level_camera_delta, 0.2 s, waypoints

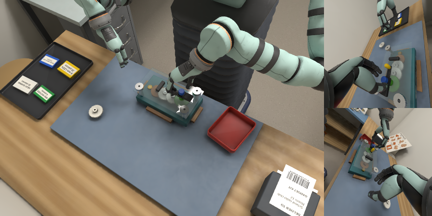R -191 597 535, 0 100 -1, 47 -1 -88, 29, tips 13 19 104, 18 60 105, 3 61 105. L -1 604 412, 0 100 0, 96 0 29, 27, tips 13 -20 104, 18 -59 105, 4 -60 105. Base. Camera 1558, -8 86 50, 100 10 0

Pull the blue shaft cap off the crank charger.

R500501501500497500502t500498500i500501500m500501500 L499511501500502500501t500501500i500500500 B500500500
